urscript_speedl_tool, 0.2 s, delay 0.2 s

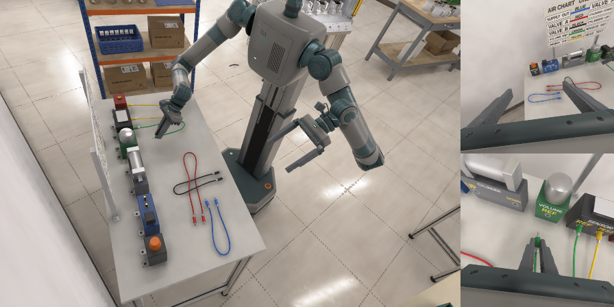R -188 1062 951, -40 88 -26, -55 0 84, 13. L 295 726 618, -72 60 -34, -35 11 93, 128. Base. Camera 1153, 13 76 63, 99 -16 0

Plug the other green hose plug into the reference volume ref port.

speedl(in_tool([0.003, 0.001, 0.088, -0.02, 0.03, 0.08]), a=5) # right
rq_move(242) # right
speedl(in_tool([0.000, 0.000, 0.000, 0.00, 0.00, 0.00]), a=5) # left
rq_move(0) # left
set_base([0.000, 0.000, 0.00])
